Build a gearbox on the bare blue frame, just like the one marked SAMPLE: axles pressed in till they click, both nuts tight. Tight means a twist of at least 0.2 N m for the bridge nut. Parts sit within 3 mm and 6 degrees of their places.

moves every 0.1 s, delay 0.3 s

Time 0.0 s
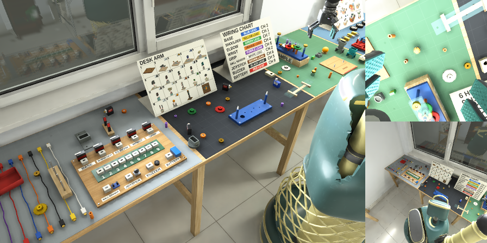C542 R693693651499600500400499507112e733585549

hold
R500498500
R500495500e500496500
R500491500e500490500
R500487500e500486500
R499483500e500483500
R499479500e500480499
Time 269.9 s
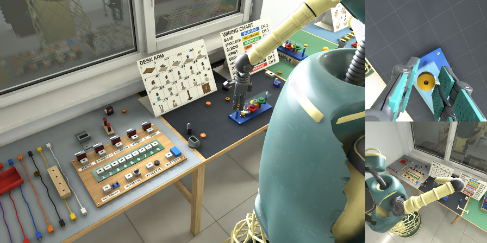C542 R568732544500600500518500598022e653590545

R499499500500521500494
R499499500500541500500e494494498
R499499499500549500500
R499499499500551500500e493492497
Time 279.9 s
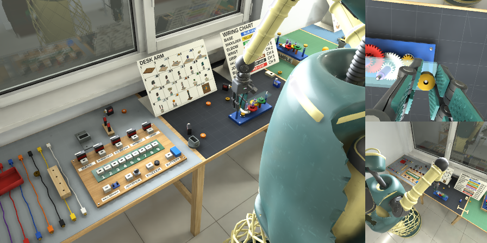C542 R568732544500600499403500477021e610563525

R501500500500553499500
R501500500500540499500
R501500500500519499500
hold
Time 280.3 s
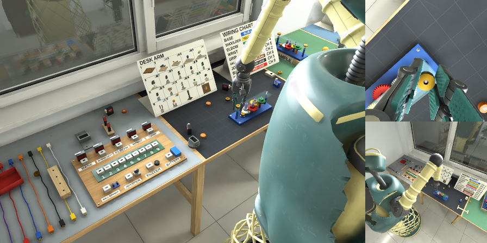C542 R567732544500600500421500562021e598561518

hold
R501500500500522499500
R501500500500541499514
R501500500500529499510
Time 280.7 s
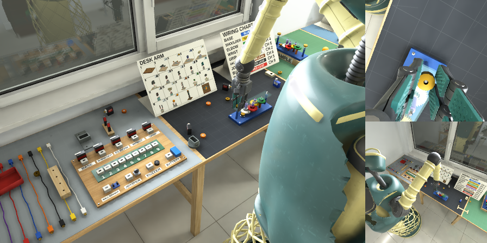C542 R567732544500600500431500572021e596561517

hold
R501500500501501500500
R500500500501499500500
R499500499500492500500
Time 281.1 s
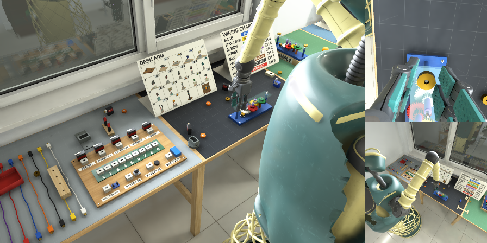C542 R568732544500600500460500592031e591560514

R499500499500482500500e510501507
R500501500500467500500
R501501500499454500500
R500500500499449500500
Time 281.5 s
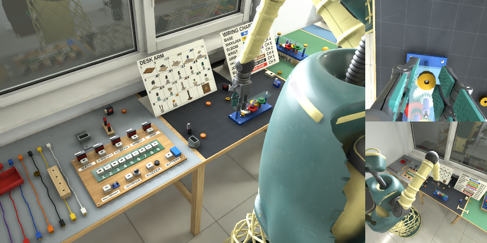C542 R567732544500600501448500586031e593560515

R499499500500449500500
R499499499500449500500
R500500500500449500500e527506515
R500500500500449500500
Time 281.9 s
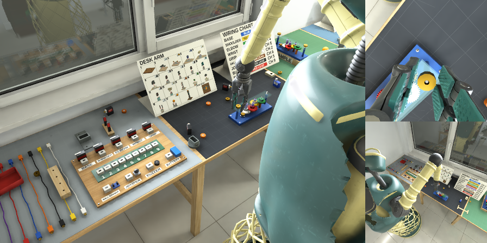C542 R568733544500600500404500528031e601562520

R500500500500449500500
R500500499500448500500e533511518
R499500499500448500500
R500500501500449500500
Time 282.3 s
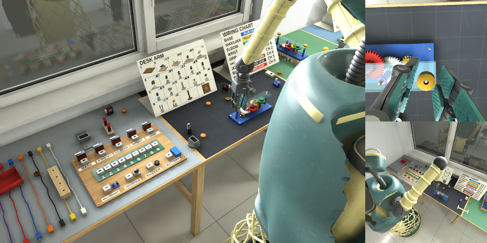C542 R568733544501600500418501443031e613565527

R500500500499449500500
R500499500499449500500e533517515
R500500500500449500500
R500500500500449501500e525516511
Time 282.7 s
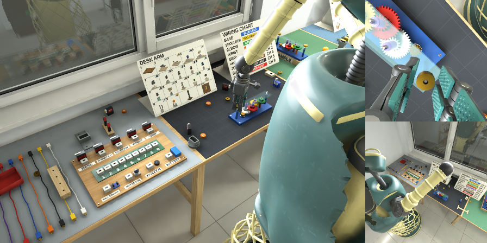C542 R568733544500600500474500404031e627571535

R499500499500449500500e525517511
R500500500500449500500
R500500500500448500500
R499500499500448500500e517514507
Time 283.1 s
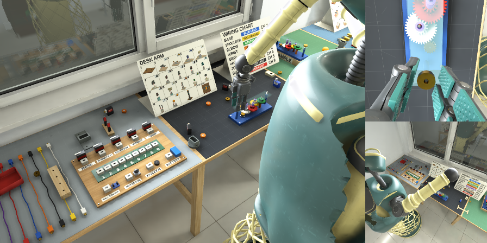C542 R568732544500600500550500413031e639578540

R499499499500449500500
R500500500500449500500
R500500500500449500500e512510504
R500500500500448500500
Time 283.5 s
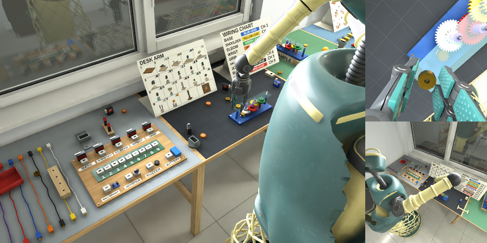C542 R568732544501600500599500484031e646584543

R500500500500448500500e513511504
R500500500499449500500
R500500500499449500500e510509503
R499499500500448500500
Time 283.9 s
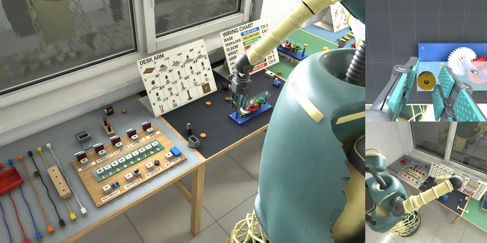C542 R568732544500600501586499551031e651588545

R499500499500452500500e506506502
R499500499500471500500
R500500500500490500500
hold
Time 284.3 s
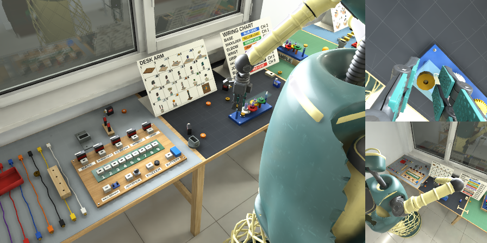C542 R568732544500600500527500596031e654591546

R500500499500500500485
hold
R500500500
hold
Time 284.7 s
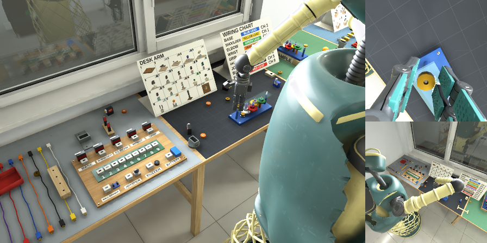C542 R568733544500600500518500598028e654592546

R499499500500504500500
R499499500500522500494e499499500
R499499499500540500500
R499499499500549500500e494493498
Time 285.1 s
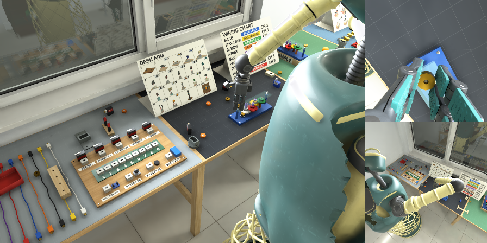C542 R568733544501600500525500597021e654592546

R499499499500551500500
R499499499500551500500e492492497
R499499499501551500500
R499499499501550500500e491491497
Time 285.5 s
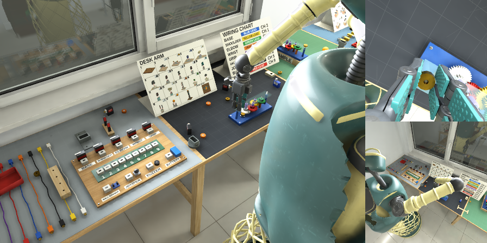C542 R568733544500600500578500563021e651589545

R499499499500550500500
R499499499500551500500
R499499499500551500500e486488495
R499499499500551500500
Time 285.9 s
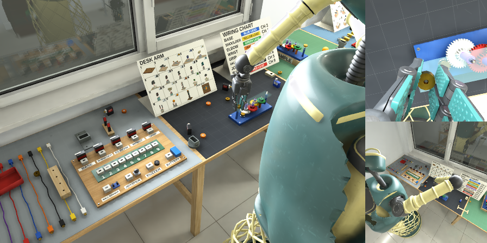C542 R568733544500600500600500491021e648585544

R499499499500552500500e485488494
R499499499500541500500
R499499499500519500500
hold
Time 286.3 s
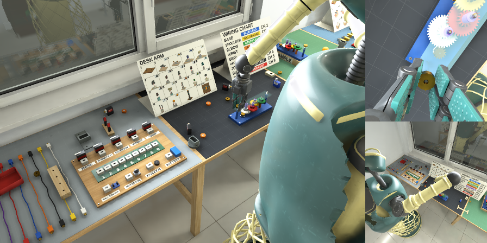C542 R568733544500600500564500423021e641580541

hold
R499499499500522500500
R499500499500545500500e482487492
R499500499500553500500
